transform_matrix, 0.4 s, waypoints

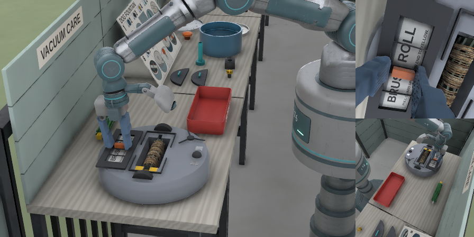R 722 101 931, -11 3 -99, -93 35 12, 36. Camera 790 1549 1815, -13 -86 -49, -99 16 -2
matrix: -0.349 -0.930 -0.114 0.722 -0.937 0.348 0.028 0.101 0.014 0.116 -0.993 0.931; gripper: 0.036

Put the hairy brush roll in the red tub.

matrix: -0.349 -0.930 -0.116 0.721 -0.937 0.349 0.027 0.102 0.016 0.118 -0.993 0.935
